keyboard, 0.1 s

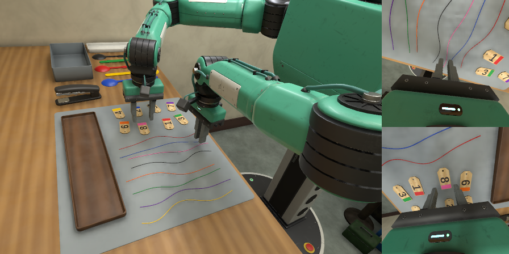R -96 449 619, -1 100 0, -93 0 -37, 42. L 84 443 542, 0 100 0, -57 0 82, 12. Base. Camera 483, 8 60 79, 99 -13 0

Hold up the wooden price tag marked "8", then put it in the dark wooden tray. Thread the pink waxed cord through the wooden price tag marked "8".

R> f5 s1 L> a2 f4 s1 x3
